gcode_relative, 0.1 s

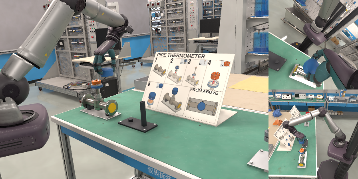R 434 229 1023, 0 0 -100, -93 -36 0, 53, tips 16 13 124, 24 81 125, 6 81 125, -10 43 56, -22 42 51. Base. Camera 190 -858 1214, 31 92 -26, 94 -34 -8

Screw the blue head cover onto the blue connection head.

G91 G1 X-9.1 Y15.0 Z0.4 A-0.1 B0.0 C5.1 S37.9
